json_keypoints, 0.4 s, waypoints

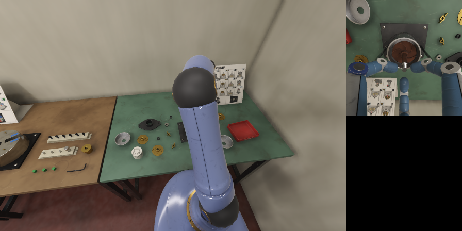R 512 -76 1075, 0 0 -100, 50 86 0, 27, tips 0 -21 133, 18 11 133, -19 10 132. Base. Head -9 49. Camera 17 139 1617, 65 -10 -75, -15 -99 0
{"arm": {"points": [512.4, -76.4, 1195.3, 500.6, -96.2, 1075.2, 524.2, -55.9, 1075.3], "thumb": [0.0, -21.4, 132.6], "index": [18.5, 10.6, 132.6], "middle": [-18.6, 10.3, 132.4]}, "base": [0.0, 0.0, 0.000], "head": [-0.149, 0.851]}

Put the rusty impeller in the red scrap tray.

{"arm": {"points": [511.1, -76.4, 1117.8, 499.8, -96.9, 997.8, 523.4, -56.5, 997.8], "thumb": [0.0, -20.9, 131.9], "index": [18.1, 10.4, 132.1], "middle": [-18.9, 10.4, 132.5]}, "base": [0.1, -0.1, 0.000]}
